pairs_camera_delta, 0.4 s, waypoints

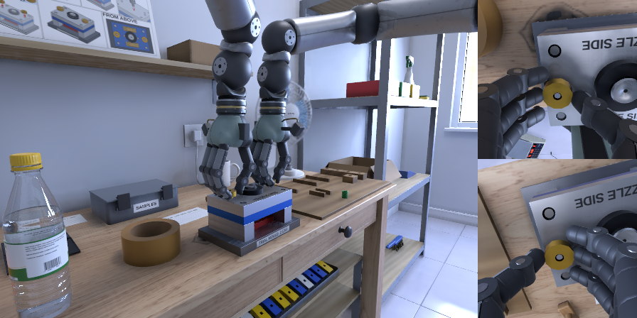R 74 43 650, -2 99 13, -81 6 -59, 26, tips 0 -21 145, 23 17 146, 0 23 147, -23 19 146. L -18 59 557, -2 99 13, 81 -6 58, 25, tips 0 23 145, 23 -17 147, 0 -20 147, -23 -19 147. Base. Camera 1017, -2 -99 -15

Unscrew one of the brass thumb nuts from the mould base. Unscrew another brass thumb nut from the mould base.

R: position x=+0 y=+3 z=+5 rotation rx=-1.0 ry=-31.2 rz=-5.2 grip=-18 thumb thumb_x=+0 thumb_y=+23 thumb_z=-10 index index_x=+0 index_y=-10 index_z=-5 middle middle_x=+0 middle_y=-19 middle_z=-7 ring ring_x=+0 ring_y=-12 ring_z=-5 | L: position x=+1 y=+3 z=+4 rotation rx=-1.1 ry=-31.5 rz=-5.2 grip=-18 thumb thumb_x=+0 thumb_y=-20 thumb_z=-8 index index_x=+0 index_y=+8 index_z=-4 middle middle_x=+0 middle_y=+11 middle_z=-5 ring ring_x=+0 ring_y=+11 ring_z=-4 | base forward=+0 left=+0 turn_left=+0.0
